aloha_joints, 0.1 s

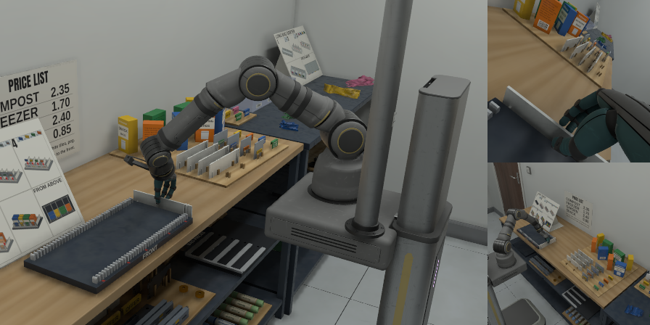R joints -35 52 -9 85 -36 59 146, 518 116 49, 20 0 -98, 0 -100 0, 16, tips 13 25 104, 18 53 105, 4 53 106. Torso joints 579. Base. Camera -327 1377 757, 40 -84 -36, -89 -45 6
[-0.609, 0.913, -0.153, 1.485, -0.629, 1.024, 2.550, 0.20, 0.013, 0.025, 0.104, 0.018, 0.053, 0.105, 0.004, 0.053, 0.106, 0.579, 0.000, 0.000, 0.000]

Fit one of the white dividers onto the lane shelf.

[-0.613, 0.910, -0.155, 1.498, -0.633, 1.015, 2.556, 0.20, 0.012, 0.025, 0.104, 0.018, 0.053, 0.105, 0.004, 0.054, 0.105, 0.579, 0.000, 0.000, 0.000]
